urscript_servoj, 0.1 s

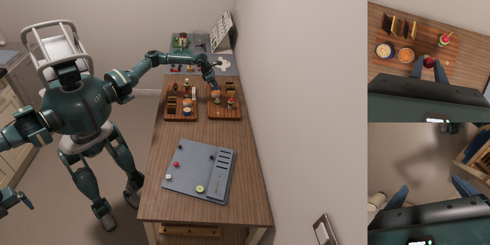R joints 145 87 -122 115 102 -109 29, 333 -417 233, 0 0 -100, 0 100 0, 110. L joints 93 115 -87 85 -99 66 15, 263 756 163, 37 35 -86, 69 -73 0, 27. Torso joints 394. Base. Camera 976 -233 1011, -51 50 -70, 70 72 0
servoj([2.5253, 1.5208, -2.1358, 2.0093, 1.7817, -1.9026, 0.5107]) # right
rq_move(0) # right
servoj([1.6242, 2.0067, -1.5198, 1.4887, -1.7321, 1.1554, 0.2581]) # left
rq_move(192) # left
set_torso([0.394])
set_base([0.000, 0.000, 0.0000])

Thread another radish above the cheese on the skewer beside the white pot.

servoj([1.6197, 1.9582, -1.5237, 1.4211, -1.7246, 1.1430, 0.2384]) # left
rq_move(198) # left
set_base([0.000, 0.000, 0.0001])
